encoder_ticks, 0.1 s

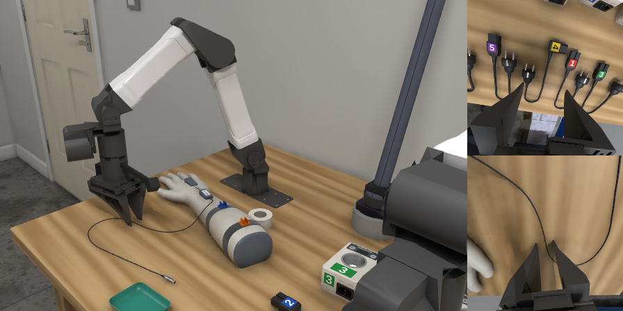R joints -21 18 110 53 90 57, 361 -377 12, 0 0 -100, 98 20 0, 28. L joints 1 28 73 83 91 2, 398 294 110, -6 1 -100, -2 100 1, 75. Camera 805 419 543, -63 -67 -40, -73 69 -1
1806,2249,3295,2647,3071,2698,28,2061,2367,2873,2988,3080,2076,75

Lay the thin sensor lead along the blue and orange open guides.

1805,2249,3295,2649,3072,2697,10,2061,2367,2873,2988,3080,2076,75
